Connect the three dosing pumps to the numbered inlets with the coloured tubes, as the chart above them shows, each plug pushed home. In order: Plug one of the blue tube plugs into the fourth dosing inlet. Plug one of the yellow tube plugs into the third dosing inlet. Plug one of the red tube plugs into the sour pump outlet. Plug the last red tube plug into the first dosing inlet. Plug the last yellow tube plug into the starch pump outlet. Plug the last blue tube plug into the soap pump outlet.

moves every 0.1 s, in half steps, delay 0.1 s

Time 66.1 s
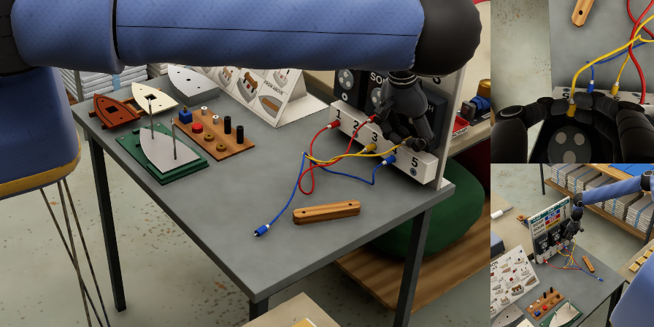C537 R587720567520597514441500581006t500484660i515510659m485514662e554600454

R510496509
R510496509
hold
hold
hold
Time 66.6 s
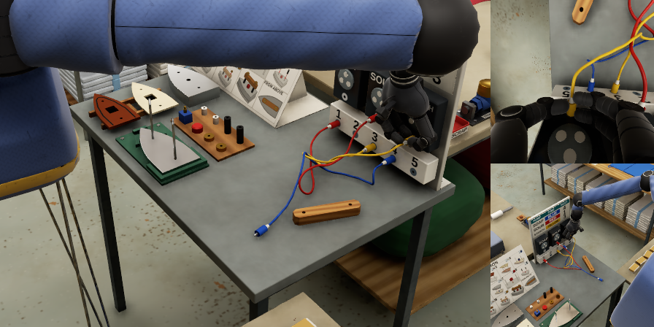C537 R588720567520597515441500581006t500484660i515510659m485514662e554600455

R503496506t500515490i500490495m500485492
R499496504t500506494i500500497m500495495
R498496502t500495499i500510500m500506498
Rt500490501i500513501m500510499
Rt500489502i500514502m500511500
Rt500494500i500507501m500511501
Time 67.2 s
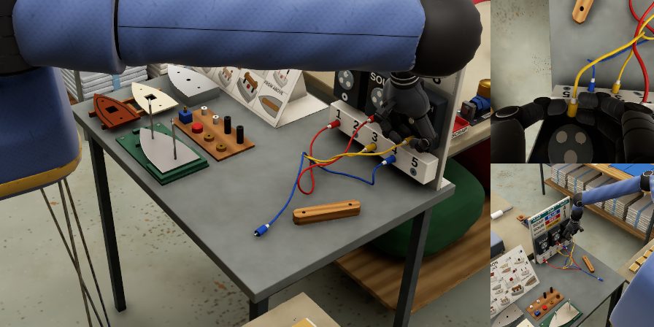C537 R588720567520597515441500581019t500477659i515520660m485518659e555600454

Rt500499499m500509501
hold
R494492501
R490488500m500503502
R483480495498496500500
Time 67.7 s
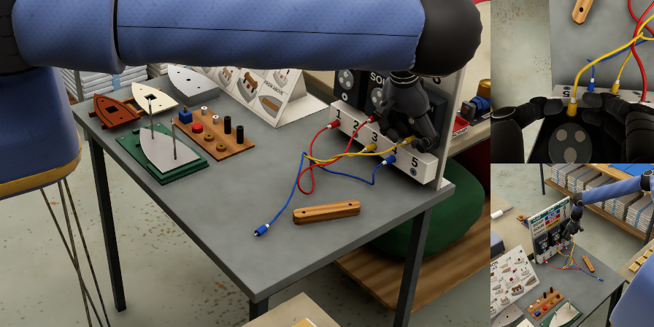C537 R588720567520597515441500581029t500474659i515524660m485528660e554600454

R476472488496488499500m500498501e501478492
R466466481493474495500m500496499e501470484
R453468475493458493500m500496499e499468472
R440478469490442487500
R434484466489432482500
